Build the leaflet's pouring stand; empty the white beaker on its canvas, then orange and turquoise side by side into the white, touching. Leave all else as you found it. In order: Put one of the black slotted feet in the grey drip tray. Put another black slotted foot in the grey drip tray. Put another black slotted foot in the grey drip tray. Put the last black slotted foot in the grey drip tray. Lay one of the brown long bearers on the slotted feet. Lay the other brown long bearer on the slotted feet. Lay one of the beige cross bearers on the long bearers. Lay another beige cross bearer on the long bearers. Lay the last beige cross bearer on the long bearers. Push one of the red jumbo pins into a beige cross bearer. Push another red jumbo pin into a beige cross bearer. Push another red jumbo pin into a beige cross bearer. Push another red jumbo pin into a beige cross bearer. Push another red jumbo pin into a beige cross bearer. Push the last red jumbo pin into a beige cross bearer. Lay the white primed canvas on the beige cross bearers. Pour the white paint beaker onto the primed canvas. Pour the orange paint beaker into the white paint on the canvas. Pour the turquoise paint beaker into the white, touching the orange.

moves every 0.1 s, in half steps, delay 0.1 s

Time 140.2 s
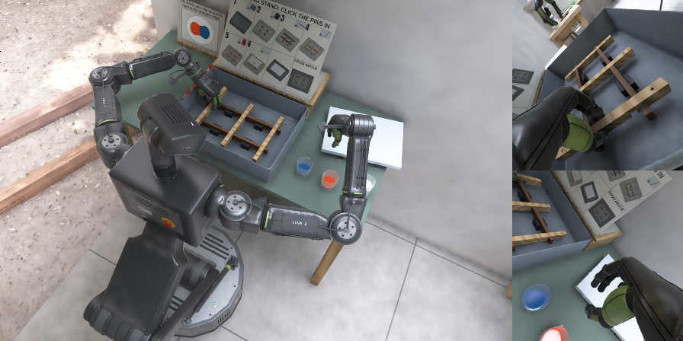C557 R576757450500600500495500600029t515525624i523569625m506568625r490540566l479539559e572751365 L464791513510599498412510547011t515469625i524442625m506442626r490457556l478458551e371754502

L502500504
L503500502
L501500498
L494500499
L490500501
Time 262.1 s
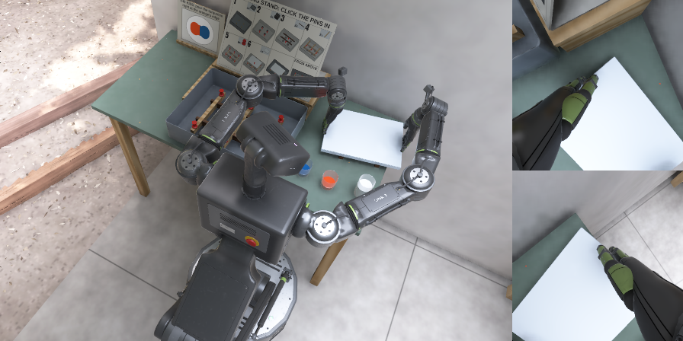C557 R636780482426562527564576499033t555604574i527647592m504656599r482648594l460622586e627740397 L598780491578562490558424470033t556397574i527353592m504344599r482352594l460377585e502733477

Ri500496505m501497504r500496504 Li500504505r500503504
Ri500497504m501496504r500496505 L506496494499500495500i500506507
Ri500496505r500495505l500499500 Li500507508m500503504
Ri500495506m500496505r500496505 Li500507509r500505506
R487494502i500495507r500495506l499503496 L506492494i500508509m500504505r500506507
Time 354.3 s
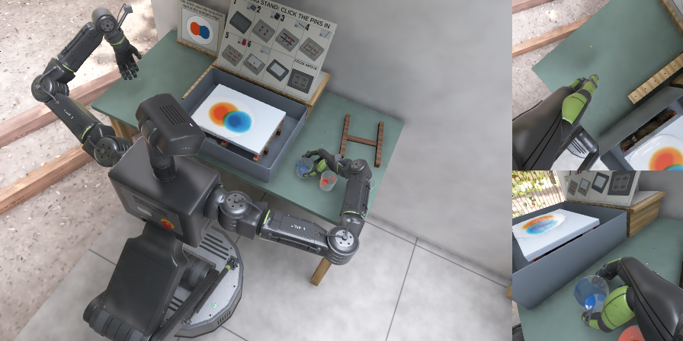C557 R557794445429571496494500600047t516513625i524575625m507575625r490543556l478542551e569756353 L407751517574561473549423460028t556397574i527357597m504350606r483355598l460377585e336741477

hold
hold
Rt501515498i499493499m499493499
Rt500506500i499497500m500497500
Rt500499500i500501500m500501500
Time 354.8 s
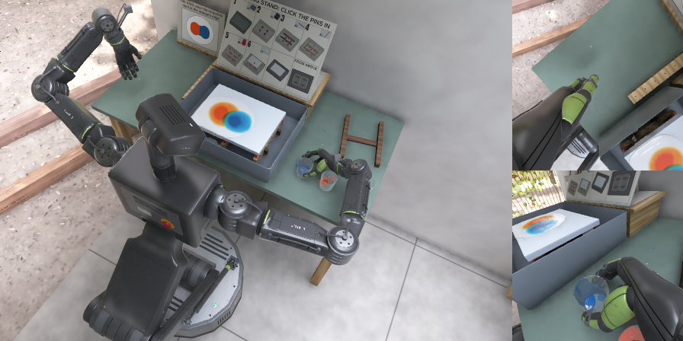C557 R557794445429571496494500600048t516513625i524576625m506575625r490543556l478542551e569756353 L407751517574561473549423460028t556397574i527357597m504350606r483355598l460377585e336741477

Rt500497500i500503500m500503500
R500500500t500496500i500505500m500505500
Rt500486500i500516500m500517500r500499502l500499501
Rt499490500i500514500m500514500r500498506l501498505
Rr500498504l500499504
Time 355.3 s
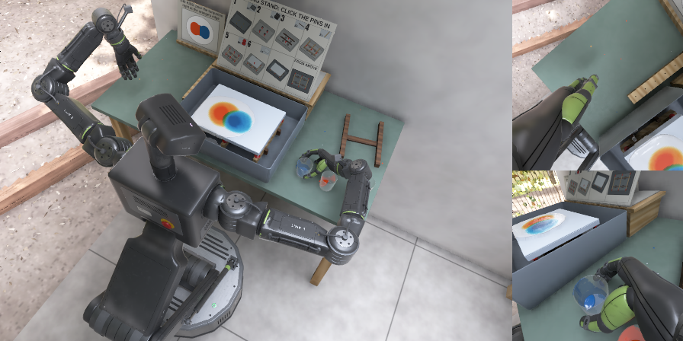C557 R557794445429571496494500600075t516501625i524590626m507590626r490542558l478541553e569756353 L407751517574561473549423460028t556397574i527357597m504350606r483355598l460377585e336741477

R500496500t499500500r500499506l501498504
R507490500r500499505l501498503
R513480501t500501499r500499505l501499503
R522464501r500500502
R531452502r500500501l500500501
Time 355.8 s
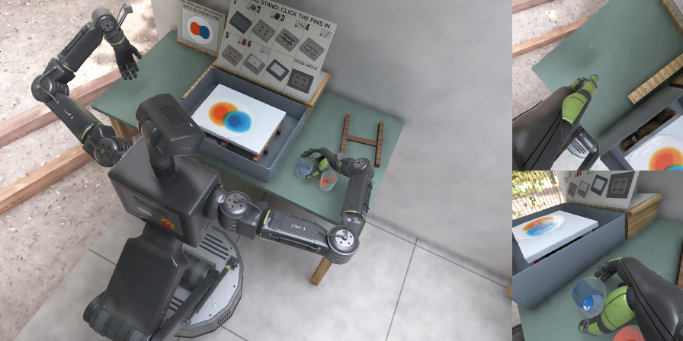C557 R560790445429571496494500600076t515501624i524593625m507592625r490540565l479539558e570756354 L407751517574561473549423460028t556397574i527357597m504350606r483355598l460377585e336741477

R536436502l500500501
R536424502e506482522 Le500502500
R531414502
R525412501
R518424501
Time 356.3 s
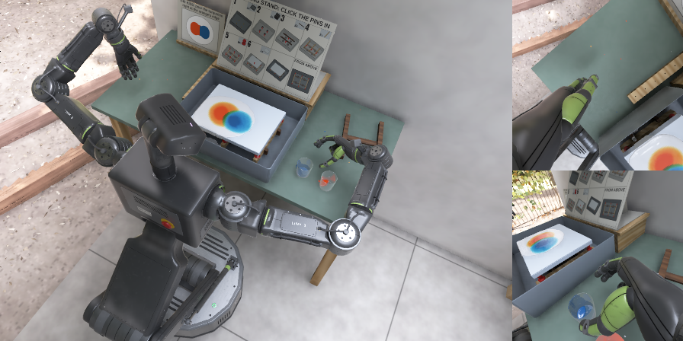C557 R569770445429571496494500600076t515501624i524593625m507592625r490540566l478538559e571752359 L407751517574561473549423460028t556397574i527357597m504350606r483355598l460377585e336741477

R513438501
R509454501
R504468500
R500484500
R500492500 Lm500501500
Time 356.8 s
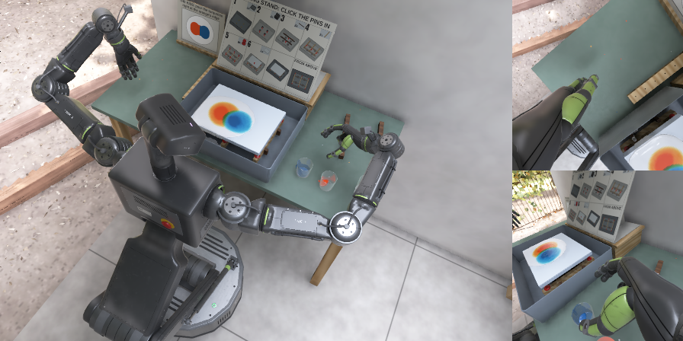C557 R571759446429571496494500600076t515501624i524593625m507592625r490540566l478538559e572750363 L407751517574561473549423460028t556397574i527357597m504350606r483355598l460377585e336741477

Lm500497496
hold
hold
hold
R497500501
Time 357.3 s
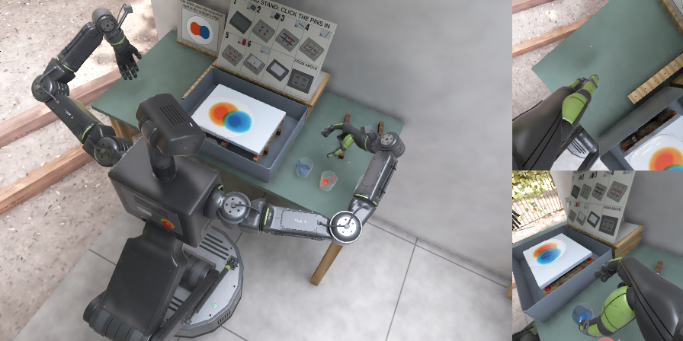C557 R571759446429571496494500600076t515501624i524593625m507592625r490540566l478538559e572750363 L407751517574561473549423460028t556397574i527357597m504350606r483355598l460377585e336741477

hold
hold
hold
hold
hold
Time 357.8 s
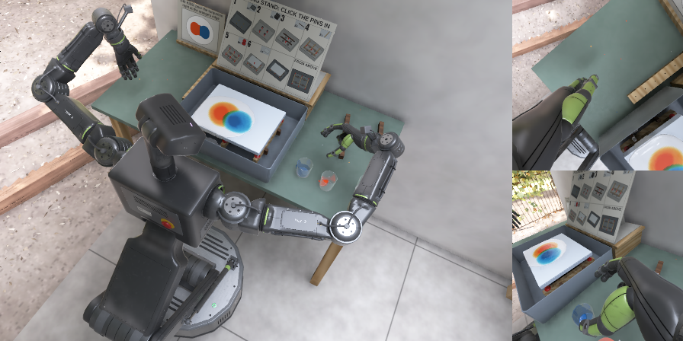C557 R571759446429571496494500600076t515501624i524593625m507592625r490540566l478538559e572750363 L407751517574561473549423460028t556397574i527357597m504350606r483355598l460377585e336741477

hold
hold
hold
hold
hold
